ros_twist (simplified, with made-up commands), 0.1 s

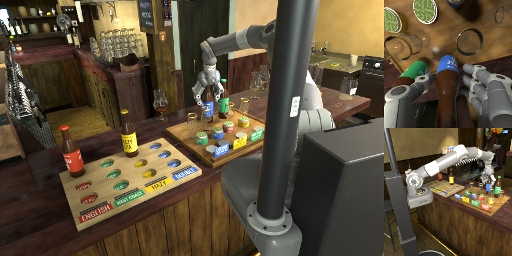R 814 -34 139, 19 -1 -98, 5 100 0, 63, tips 0 -44 176, 30 42 178, 0 42 178, -30 43 178. Base. Camera -376 403 622, 85 -25 -46, -29 -95 -4

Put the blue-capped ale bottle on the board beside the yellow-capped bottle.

twist: {linear: {x: 0.003, y: -0.005, z: -0.008}, angular: {x: 0.00, y: 0.00, z: 0.00}}
gripper: {position: 0.058}
thumb: {thumb_x: 0.000, thumb_y: -0.047, thumb_z: 0.010}
index: {index_x: 0.000, index_y: 0.013, index_z: 0.000}
middle: {middle_x: 0.000, middle_y: 0.014, middle_z: 0.000}
ring: {ring_x: 0.000, ring_y: 0.000, ring_z: 0.000}
cmd_vel: {linear: {x: 0.000, y: 0.000}, angular: {z: 0.00}}
